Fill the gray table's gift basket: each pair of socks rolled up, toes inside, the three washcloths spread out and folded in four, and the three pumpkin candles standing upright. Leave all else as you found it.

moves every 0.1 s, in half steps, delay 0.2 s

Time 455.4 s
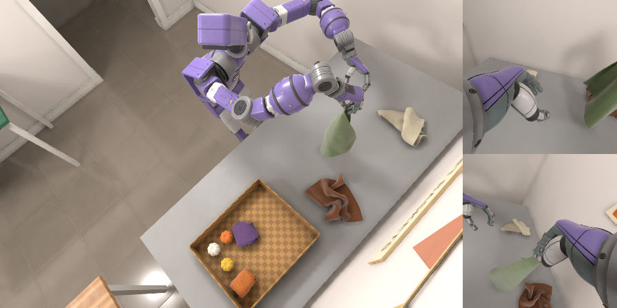C563 R565733394500600500600500500000t517544622i521558625m504555624r487553622e477722392 L591785448470571436409500542047t514484624i521423625m504422626r487422621e561755561

hold
hold
hold
hold
hold
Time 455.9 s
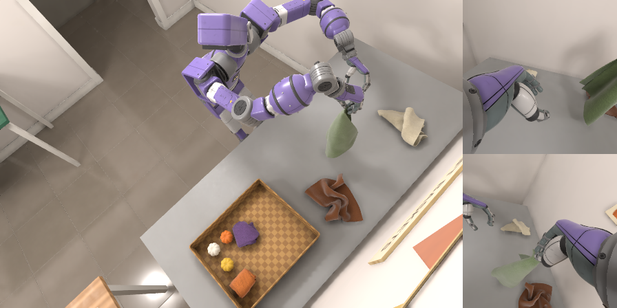C563 R565733394500600500600500500000t517544622i521558625m504555624r487553622e477722392 L591785448470571436409500542047t514484624i521423625m504422626r487422621e561755561

hold
hold
hold
hold
hold
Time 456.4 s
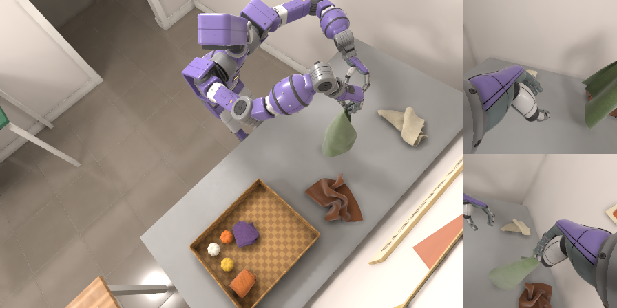C563 R565733394500600500600500500000t517544622i521558625m504555624r487553622e477722392 L591785448470571436409500542047t514484624i521423625m504422626r487422621e561755561

hold
hold
hold
hold
hold
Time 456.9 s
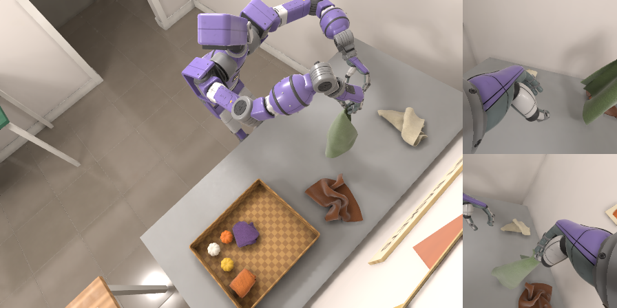C563 R565733394500600500600500500000t517544622i521558625m504555624r487553622e477722392 L591785448470571436409500542047t514484624i521423625m504422626r487422621e561755561

hold
hold
hold
hold
hold
